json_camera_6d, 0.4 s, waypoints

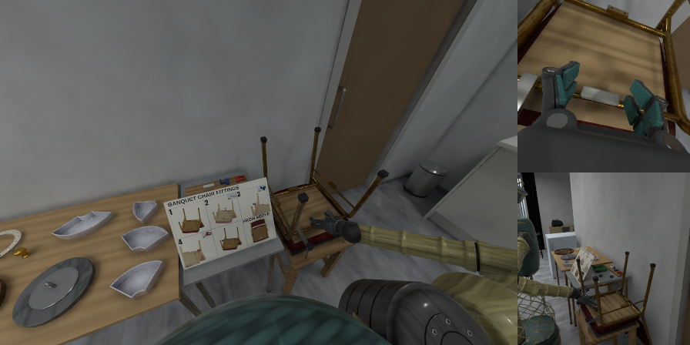R 333 257 948, -26 3 97, 94 -22 26, 84. Camera 1515, 0 -76 -65
{"arm": {"position": [0.333, 0.257, 0.948], "rotation": [-0.222, -0.975, -0.032, 0.940, -0.222, 0.259], "gripper": 0.084}}

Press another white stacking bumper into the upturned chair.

{"arm": {"position": [0.302, 0.200, 0.929], "rotation": [-0.200, -0.976, -0.088, 0.933, -0.217, 0.287], "gripper": 0.084}}
